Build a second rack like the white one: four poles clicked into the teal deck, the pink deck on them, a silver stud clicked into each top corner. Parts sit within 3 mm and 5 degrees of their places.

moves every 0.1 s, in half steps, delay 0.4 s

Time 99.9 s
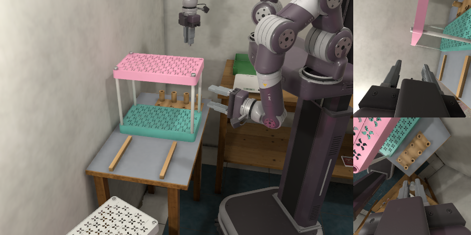C531 R515621618499600500434499575017e557511596 L528632505417498556498600500054e567565467

R522504407497464500500
R519506420497468500500
R514510438497474500500
R508508466
R504502488498496499500
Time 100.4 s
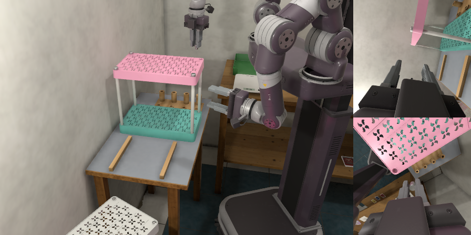C531 R522618592500600501416499554017e565507584 L528632504417498556498600500054e567565467

hold
hold
R506508505
R510518510
R508524509
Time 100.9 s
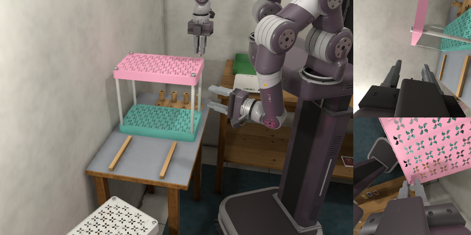C531 R525620579500600500407500538017e566507580 L528632504417498556498600500054e567565467

R505524504
R503522500
R501518498
R503510500
hold
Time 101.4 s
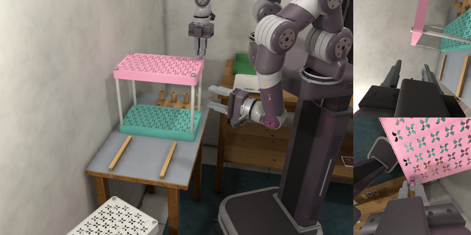C531 R526623580500600500407500538017e564508580 L528632504417498556498600500054e567565467

hold
R502502501500500500514
hold
hold
hold
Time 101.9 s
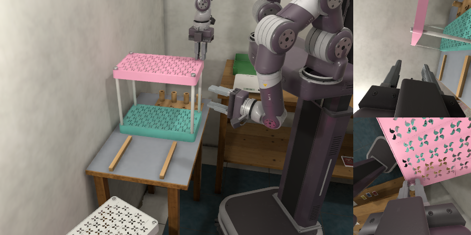C531 R526627580500600500407500538017e561510580 L528632504417498556498600500054e567565467

R503496500
R500482500
R496472505
R484480515
R475496521
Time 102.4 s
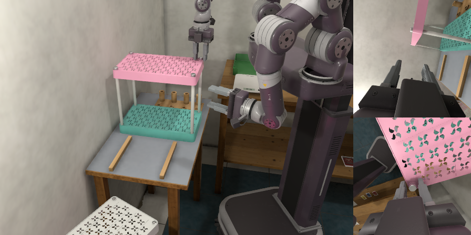C531 R526628580500600500407500538031e560510580 L528632504417498556498600500054e567565467

R481508516
R492512507
R502508501
hold
hold
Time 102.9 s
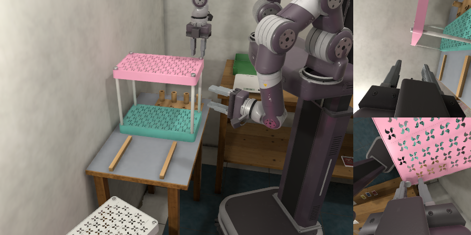C531 R523624583500600500407500538031e561509581 L528632504417498556498600500054e567565467

hold
R503516500
R503524500
R504524501
hold
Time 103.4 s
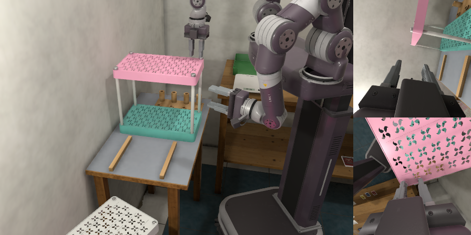C531 R521625584500600500407500538031e559510582 L528632504417498556498600500054e567565467

R503524500
hold
hold
R503490500
R502460507500502503500
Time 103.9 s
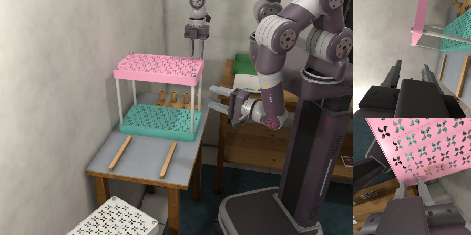C531 R521626584501600500407501538031e558510582 L529632504417498556498600500054e567566467

R497440535500512503500
R497442565500526503500
R497456588500534500500
R496468596500536500500
R495478588503532500500
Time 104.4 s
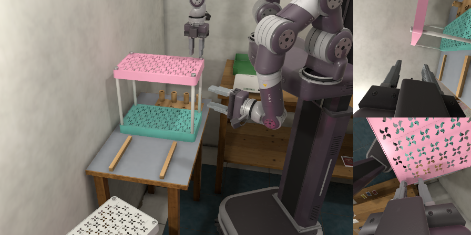C531 R521622584501600500408501538031e562508582 L528632504417498556498600500054e567565467

R497484568503524500500
R500490537503514500500
R502494514
hold
R503498500500500500500
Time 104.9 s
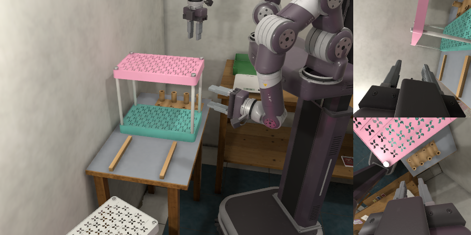C531 R520612605500600499421500561031e567506588 L528632504417498556498600500054e567565467

hold
hold
hold
hold
hold
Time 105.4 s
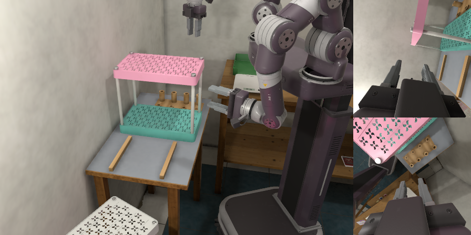C531 R519611610500600500425500566031e566506590 L528632504417498556498600500054e567565467

hold
hold
hold
hold
hold
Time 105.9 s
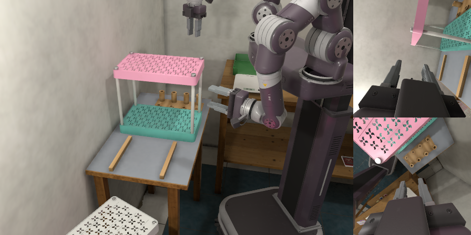C531 R519611610500600500425500566031e566506590 L528632504417498556498600500054e567565467

hold
hold
